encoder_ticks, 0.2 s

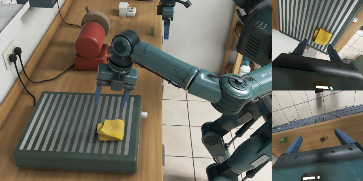R joints 102 51 -89 109 -80 97 -122, 429 -217 171, 0 0 -100, 0 100 0, 110. L joints 97 43 -80 67 -98 93 -59, 610 333 206, 25 3 -97, -96 -14 -25, 70. Torso joints 381. Camera 487 1044 818, 5 -78 -62, -100 -6 0
3203,2633,1036,3285,1139,3153,661,110,3151,2541,1135,2814,928,3106,1381,70,381

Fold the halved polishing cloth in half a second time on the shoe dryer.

3202,2633,1036,3284,1139,3153,660,110,3140,2492,1127,2725,946,3129,1320,38,381
